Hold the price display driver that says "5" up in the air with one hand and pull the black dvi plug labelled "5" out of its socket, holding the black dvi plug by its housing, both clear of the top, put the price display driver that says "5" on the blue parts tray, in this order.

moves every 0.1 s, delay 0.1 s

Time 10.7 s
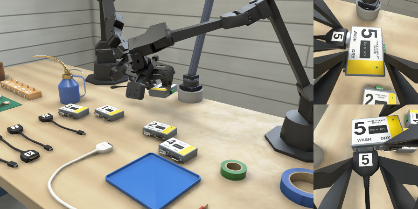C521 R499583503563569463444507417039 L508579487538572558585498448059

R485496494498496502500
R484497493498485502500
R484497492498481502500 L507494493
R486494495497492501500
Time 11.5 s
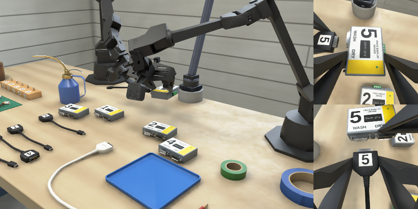C521 R495585503562570465446506416039 L509580486540573556583496445059

R495488499497496499500 L499488501501500503500
R493484504496491498500 L496485504502498504500
R493479509496492497500 L493483507503497505500
R496478508 L493482507
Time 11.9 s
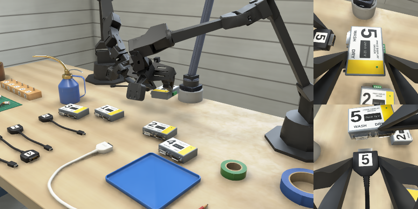C521 R494584505562570465446506416039 L509580486540573556584496445059

L494483505503498505500
L495483504
hold
hold
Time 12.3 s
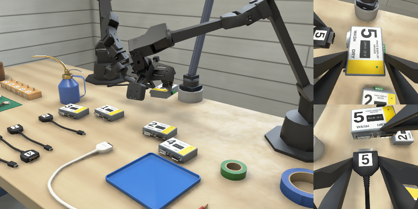C521 R493583506564569466448506415039 L508580487539572558585497447059

hold
R506498502498500499500 L501484489501496505500
R512514503500501499500 L506483475501492505500
R518527504 L509483460501486505500
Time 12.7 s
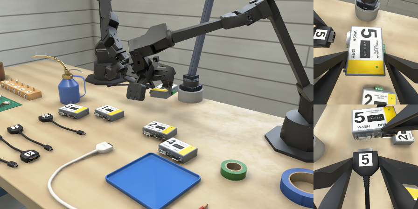C521 R494583507564569466448506415039 L508580486538572558585497448059

R520539506501501500500 L508480451501481506500
R517543506501500501500 L504481447500477506500
R514544506501500502500 L499483445500476506500
R509541504501500502500 L495485444500475505500
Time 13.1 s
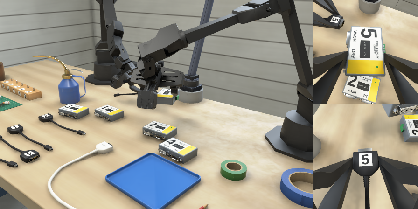C521 R500596508564569466448506415039 L511580470524572565595498468059

R506536503 L493486444500474505500
R504529502 L492486444500474505500
R502524501 L492486444499474505500
R501519501 L492486444499474505500
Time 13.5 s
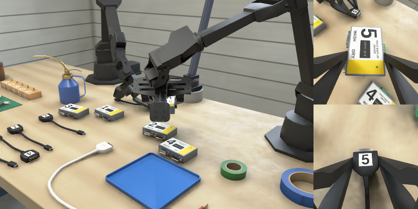C521 R501606509563570467449506414039 L509581453506572569600498494059

R500515501 L492487444499474505500
L493493443500475503500
R498515505502499502517 L493499443500475502500
L494502442501474501500
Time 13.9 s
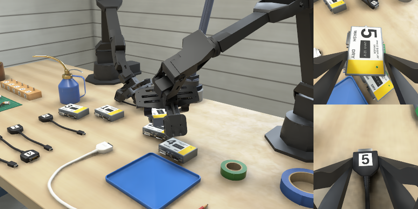C521 R502606508564568465448505415039 L507582438490573568599498517059

R501492497498500499500 L498492502499501502500
R504492500
hold
R505492501498498499487
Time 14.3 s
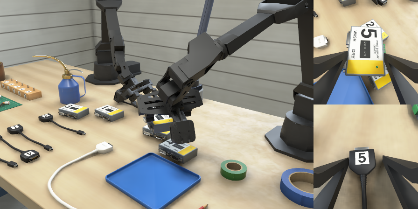C521 R501606507563568464446506416056 L507582435487573567598498521059

hold
hold
hold
R501477498497499499513 L494488488499496505500
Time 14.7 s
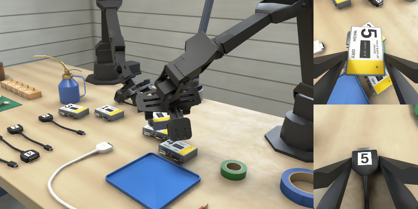C521 R501606507564568464447505416043 L507582436488573568598498520059

R499462497496499498500 L491487475498491506500
R495448499 L491490460499484505500
R491436500 L493494450499478504500
R485432504 L492496442499475504500
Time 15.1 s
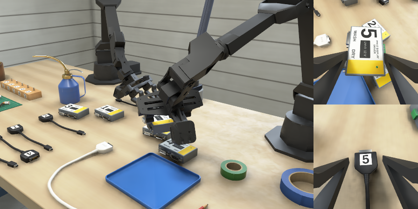C521 R500601508564568465447507415056 L506582429481573566596499528059

R482432507 L491498437498474505500
R481435507494500499500 L492505437499473504500
R483441506 L493512439499474503500
R488454504 L494513445499477503500
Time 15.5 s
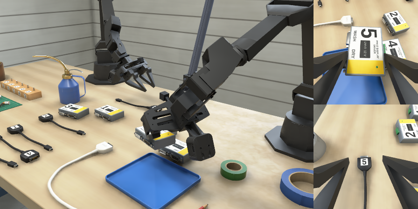C521 R495585510565567464447506415056 L504584411463573557585502553059

R493467502 L495511452499482503500
L495506466499488502500
hold
hold
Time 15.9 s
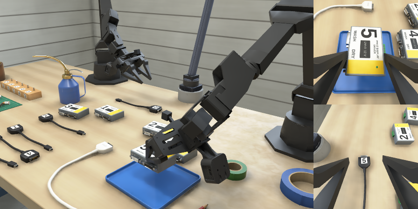C521 R493580511564568464447505415056 L503589398453573549574503567059

L495492494499498503500
hold
hold
L497502502500500501500
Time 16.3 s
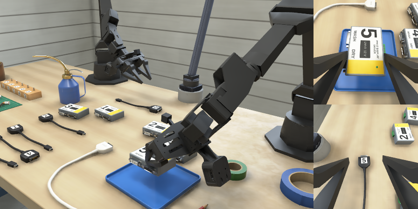C521 R493580511564568464447505415056 L503590397452573549573503568059

L498512508502501500500
L499521511
L499526511503501499500
L498524508
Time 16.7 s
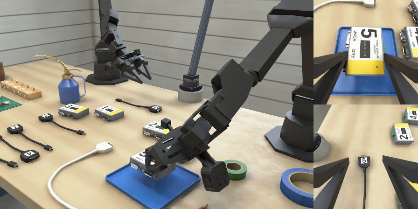C521 R493580511564568464447505415056 L503595399453573551574501567059

L498520505
L498516502
L498512501
L499507501
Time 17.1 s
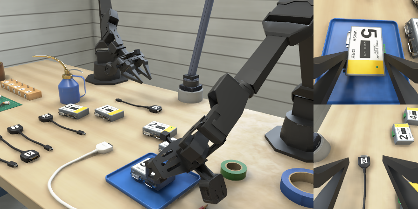C521 R493580511564568464447505415056 L503601400454572551574500567059

L500505501501499500510
L500505501
hold
hold
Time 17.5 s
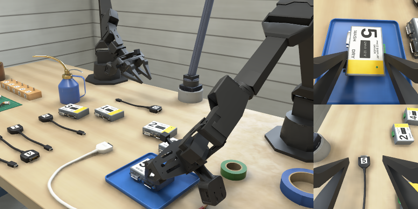C521 R493580511564568464447505415056 L503601400453572551574500567060

L501505501
hold
L501501500
L501485495498499501500
L501465489497499502500
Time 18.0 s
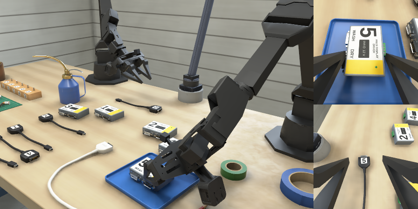C521 R493580511564568464447505415056 L503601400453571552574500567066

L504450485496499502500
L507436481
L509428480
L511427480
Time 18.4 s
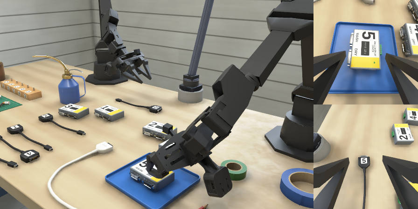C521 R493580511564568464447505415056 L505591397454572551573499568066

L512432480
L511438483
L508451487
hold
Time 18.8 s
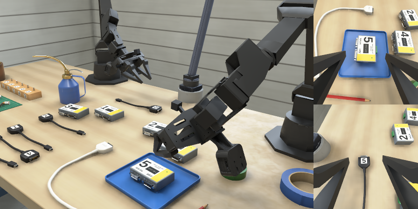C521 R493580511564568464447505415056 L509579393454572551573499568066

hold
hold
hold
hold
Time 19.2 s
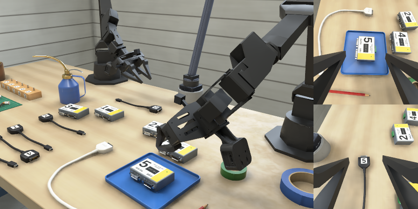C521 R493580511564568464447505415056 L510577392454572551574499568066

hold
hold
hold
hold
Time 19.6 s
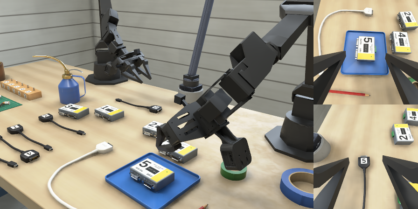C521 R493580511564568464447505415056 L510577392454572551574499568066

hold
hold
hold
hold
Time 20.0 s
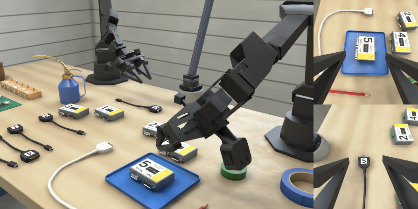C521 R493580511564568464447505415056 L510577392454572551574499568066

done
